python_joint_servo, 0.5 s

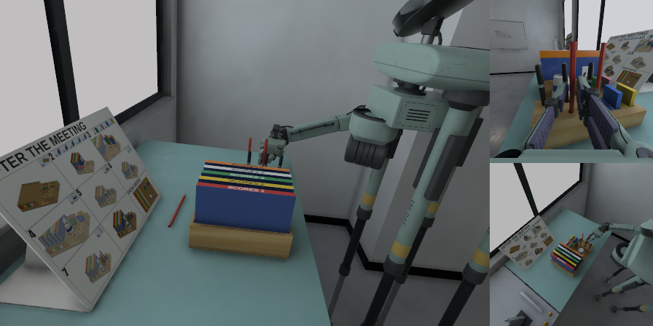R joints 114 94 -108 125 1 65 -109, 518 -71 893, 26 97 0, 97 -26 0, 18. Torso joints 574. Base. Camera 585 822 1269, 0 -91 -41, -99 -5 10
arm.servo_j([1.982, 1.634, -1.893, 2.176, 0.012, 1.128, -1.906])
arm.gripper.move(0.018)
torso.move(0.574)
base.move(0.000, 0.000, 0.000)

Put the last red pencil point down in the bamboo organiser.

arm.servo_j([1.989, 1.713, -1.757, 2.124, 0.117, 1.202, -1.822])
torso.move(0.576)
